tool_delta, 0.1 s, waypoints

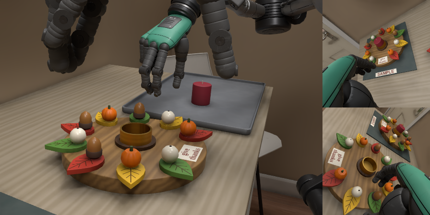R 19 179 660, -2 100 -1, -61 -2 -79, 60, tips 15 9 124, 24 84 125, 6 84 125, -10 40 65, -21 39 59. L -6 50 262, 0 100 0, 100 0 -7, 96, tips 15 12 123, 21 -106 124, 4 -106 125, -13 -107 122, -28 -104 102. Base. Camera 282, 2 32 95, 100 -6 0

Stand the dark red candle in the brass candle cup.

R490450496500501500499t500500500i500500500m500500501l500500499 L501500499500500500500 B500500500
